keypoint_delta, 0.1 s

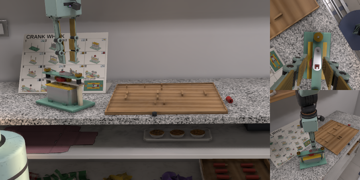R -284 281 1538, 0 100 1, -70 1 -71, 42. Base. Camera 492, -1 27 96, 100 3 0

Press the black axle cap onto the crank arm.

R544494478506500494496500505 B500500500
